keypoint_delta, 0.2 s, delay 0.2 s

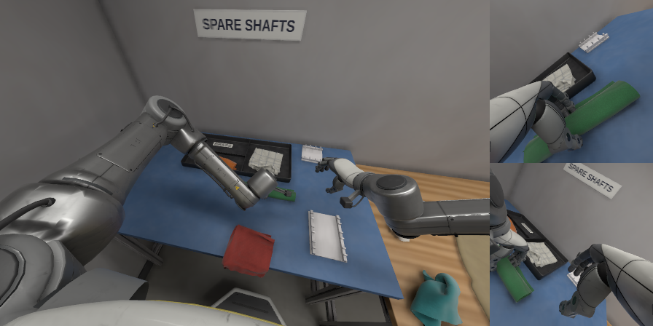R 281 461 361, -6 94 33, -16 -34 93, 60, tips 12 13 134, 25 89 135, 7 89 136, -11 90 132. L 97 617 423, 1 100 3, -22 3 -98, 39, tips 13 -17 134, 25 -71 136, 6 -72 136, -11 -73 131. Base. Head 12 46. Camera 634, 0 72 69, 100 0 0

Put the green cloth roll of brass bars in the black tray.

R500500500501502496500499504t500500500i500499500m500500500r500500500 L500495500503500515496501486t504459488i497525491m499515495r500504499
